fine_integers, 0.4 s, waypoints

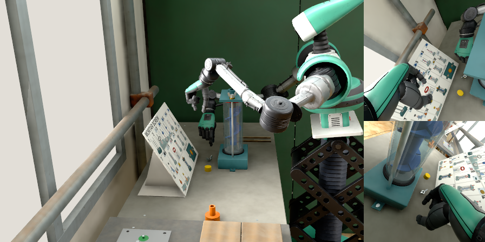R 519 -34 63, -5 0 -100, 0 100 0, 17, tips 15 24 125, 16 69 126, 6 43 75, -10 40 66, -21 39 59. L 521 200 300, 0 0 -100, -86 51 0, 17, tips 15 -24 124, 15 -69 125, 7 -44 74, -10 -40 66, -21 -39 60. Base. Camera 166 1783 795, 25 -91 -32, -97 -25 -5
51909,-3378,6261,57,-30872,-5,1675,1517,2433,12463,1557,6880,12570,618,4336,7451,-982,4000,6590,-2149,3920,5946,52142,19952,30017,15593,-27263,24,1712,1505,-2440,12440,1491,-6918,12517,661,-4385,7385,-969,-3988,6599,-2125,-3874,5957,0,0,0

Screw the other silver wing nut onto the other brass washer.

51695,4994,5840,7224,-30536,4,1637,1529,2436,12467,1544,6900,12572,629,4343,7402,-971,4013,6520,-2102,3938,5867,52158,19962,29934,15586,-27258,28,1709,1516,-2449,12441,1469,-6943,12518,652,-4390,7367,-977,-4009,6572,-2103,-3875,5962,7,5,-2
